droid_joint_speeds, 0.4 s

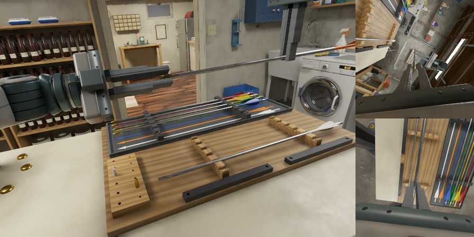R joints 124 64 -100 108 -69 105 -31, 502 -399 284, 0 0 -100, 98 -22 0, 8. L joints 86 35 -92 97 1 41 31, 574 -71 279, -22 -98 0, 58 -13 80, 18. Torso joints 712. Base. Camera 202 128 373, 78 -47 -42, -54 -84 -7

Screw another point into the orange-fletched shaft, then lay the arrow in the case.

[0.00, 0.00, 0.00, 0.00, 0.00, 0.00, 0.00, 1.00, 0.35, -0.06, -0.54, 0.01, 0.67, 0.08, 1.67, 0.86, 0.002, 0.000, 0.000, 0.000]
